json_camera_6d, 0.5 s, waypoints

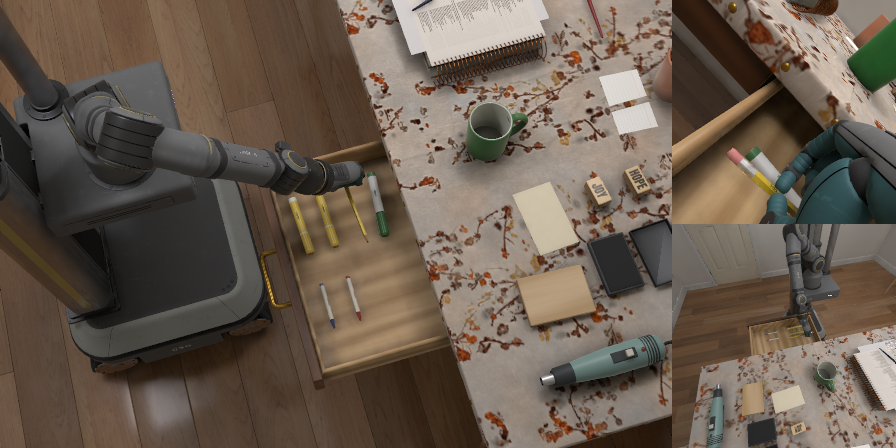R 21 -75 1820, 7 32 95, 95 -32 4, 0, tips 14 29 90, 16 44 92, 5 38 54. Camera 2372, -4 -35 -94
{"arm": {"position": [0.021, -0.075, 1.820], "rotation": [-0.314, -0.893, 0.323, 0.947, -0.319, 0.040], "gripper": 0.000, "thumb": [0.014, 0.029, 0.090], "index": [0.016, 0.044, 0.092], "middle": [0.005, 0.038, 0.054]}}

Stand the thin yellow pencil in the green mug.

{"arm": {"position": [0.048, -0.125, 1.712], "rotation": [-0.040, -0.999, 0.033, 0.972, -0.047, -0.231], "gripper": 0.000, "thumb": [0.015, 0.033, 0.089], "index": [0.016, 0.040, 0.089], "middle": [0.005, 0.038, 0.054]}}
